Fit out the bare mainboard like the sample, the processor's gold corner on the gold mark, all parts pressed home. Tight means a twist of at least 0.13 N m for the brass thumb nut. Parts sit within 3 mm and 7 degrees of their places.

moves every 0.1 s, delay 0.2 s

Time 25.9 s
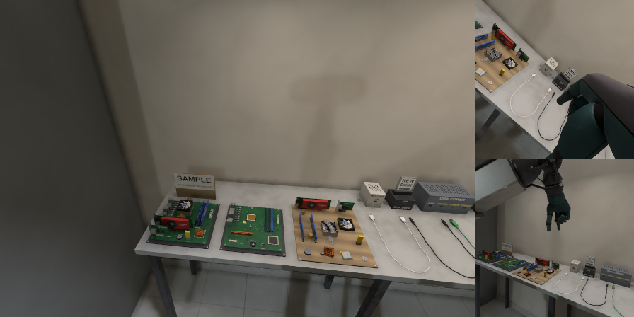C531 R666601335500600500501500600051t515499622i516595621m506536587r492532578l481532571e648564299

R471535529500499500500t500509487i500490484
R471536529i500496493
R471537529t501505495i501496494
R472537529500499500500t500508498i501493499m500500498r500499499l501500499
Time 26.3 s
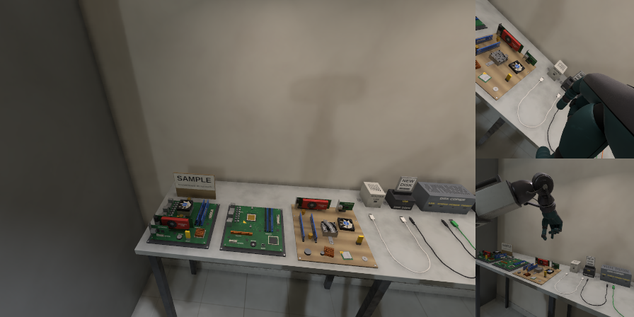C531 R652618349500600500499500600030t515513609i515581608m506536587r492532578l481532571e636578309

R472537529t500501499i500500499m500500499r500499500
R472537529t500503499i500497499
R472537529501499500500t501511498i502489496m500499497r500499497l501500497
R472537529t501500500i500501500m500500501r499500500l500501500
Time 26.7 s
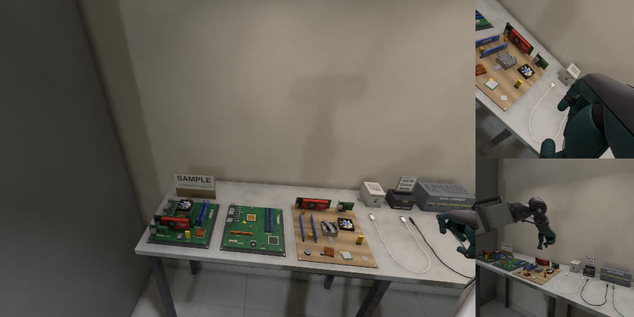C531 R639635361500600499498501600024t516518607i516578607m506536586r492531578l482532570e625592318

R472537529i499505499
R472538529500499500500i499507500r500501501
R473538529
R473537528l501500501
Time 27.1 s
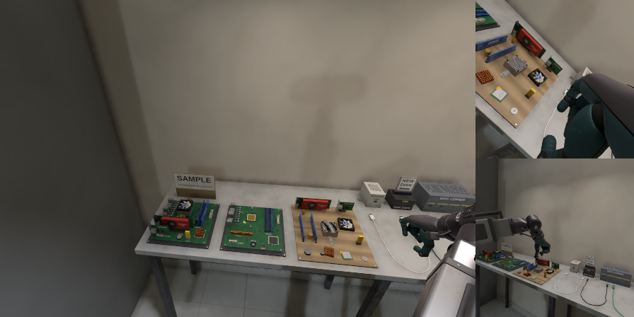C531 R628650372500600500497500600022t517519606i516578605m506536586r491531578l481533570e615606328

R473538528
R473538528501499500500
R474538528
R476536526
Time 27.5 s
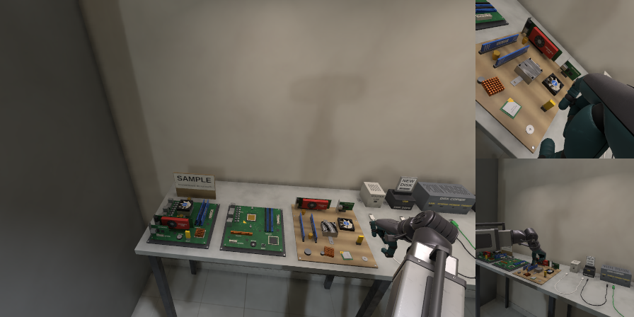C531 R616667384500600499496501600024t517518607i516579605m506536587r492532578l482532570e605620337

R482528520
R489518512
R495509506
R499503503
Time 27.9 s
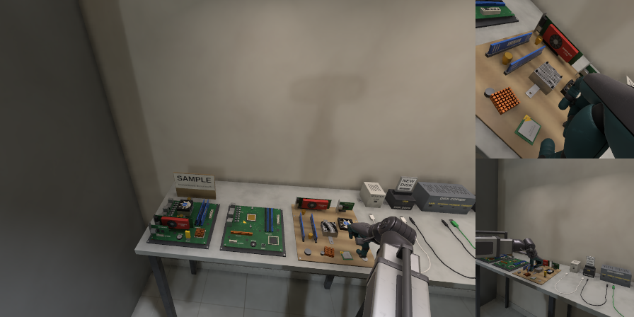C531 R606680393500600500495500600024t517518607i516579605m506536587r492532578l482532570e599630344

hold
hold
R500506500
R500512500
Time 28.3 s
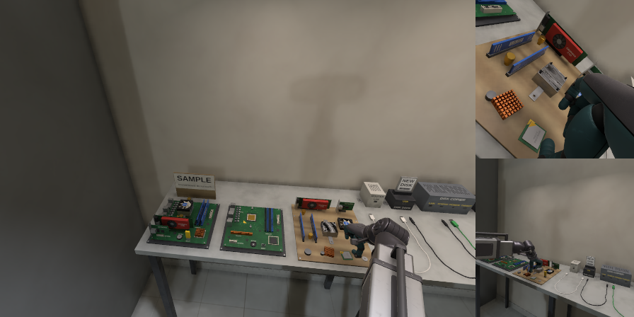C531 R605682394500600500495500600024t517518607i516579605m506536587r492532578l482532570e598630345

R500515500
R499517500500501501500
R499518500
R500517500500501500500
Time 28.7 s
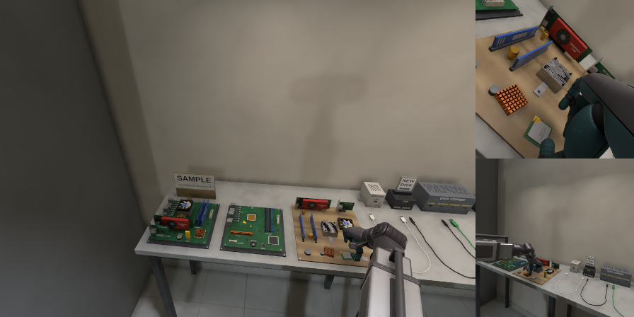C531 R605688394500600500496500600024t517518607i516579605m506536587r492532578l482532570e598636344

R500515501
R500513501
R500509501
R500505500
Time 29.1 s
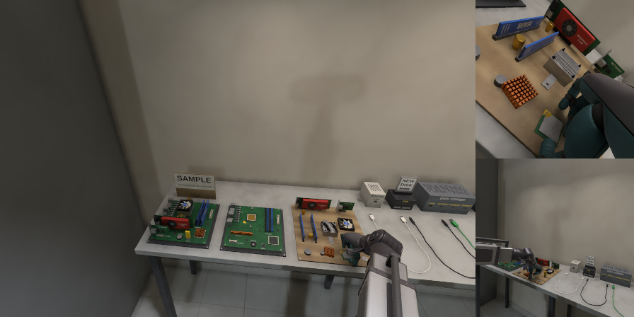C531 R605695394500600500497500600024t517518607i516579605m506536587r492532578l482532570e598641344

hold
Rt500499500
R500502501
hold
Rt500501499i500498500
Rt501504498i501495500
R500501501
Rt501504499i501495500
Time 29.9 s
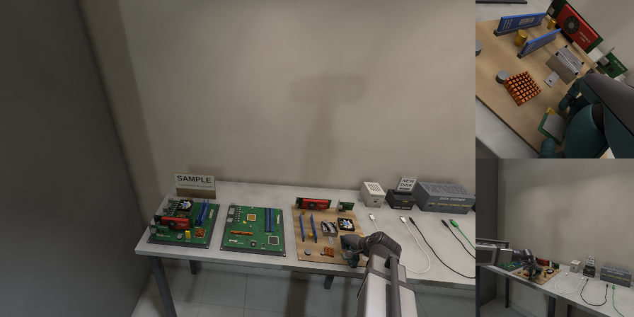C531 R605696394500600500497500600023t516519606i516578605m506536587r492532578l482532570e598642344

Rt500505499i500495500
Ri500495500
Rt500503500i500495500
Rt500502500i500495500
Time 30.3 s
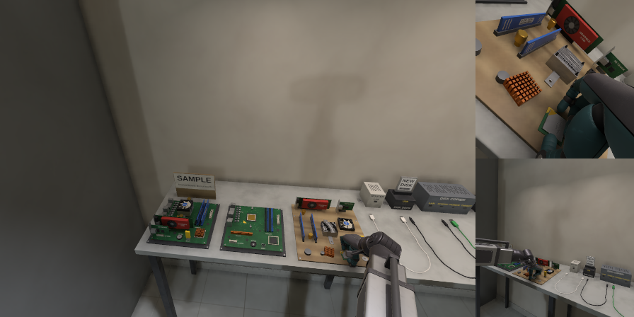C531 R605696394500600500497500600014t517525604i517572605m506536587r492532578l482532570e598642344

Rt500502500i500495500
Rt500499500i500499500
Rt500502499i501497498m500499497r500499497l501499498
Ri501496498m500498496r500499496l501499496
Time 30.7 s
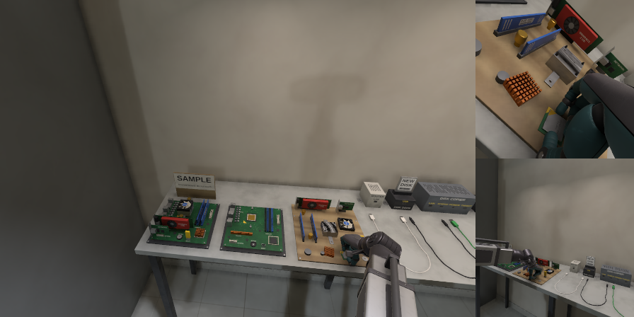C531 R605696394500600500497500600011t517526604i517568605m506536587r492532578l482532570e598642344

Rt501504498i501495498m500498496r500499496l502499496
R500502501m500498496r500499496l502499496
Rm500498496r500499496l501499496
R500501501t500504499m500499496r500499496l501499496
Rm500499496r500499496l501500497
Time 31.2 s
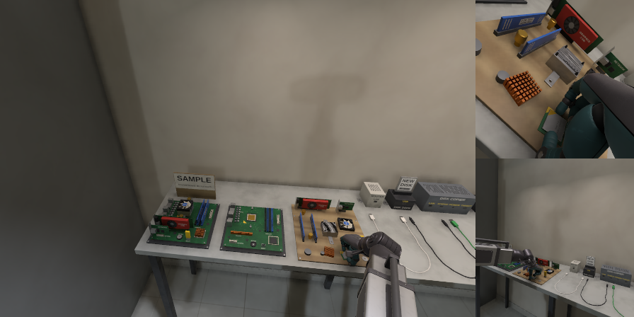C531 R605696394500600500497500600009t518526604i518568605m506533581r492530573l483531564e598642344

Rm500499496r500499496l501500498
hold
Rm500500497r500500496l500501498
hold
